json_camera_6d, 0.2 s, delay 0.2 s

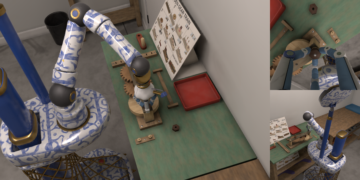R 54 70 1423, 13 64 75, -82 50 -28, 26, tips 0 -21 146, 18 10 146, -19 11 146. Base. Camera 2092, -13 -65 -75
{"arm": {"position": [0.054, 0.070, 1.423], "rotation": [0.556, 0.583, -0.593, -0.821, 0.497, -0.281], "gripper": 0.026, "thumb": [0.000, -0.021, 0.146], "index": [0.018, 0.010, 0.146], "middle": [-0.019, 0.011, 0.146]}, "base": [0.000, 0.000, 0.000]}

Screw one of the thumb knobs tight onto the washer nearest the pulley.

{"arm": {"position": [0.053, 0.069, 1.422], "rotation": [0.420, 0.652, -0.631, -0.898, 0.400, -0.185], "gripper": 0.032, "thumb": [0.000, -0.025, 0.146], "index": [0.021, 0.013, 0.146], "middle": [-0.022, 0.013, 0.146]}, "base": [0.000, 0.000, 0.000]}
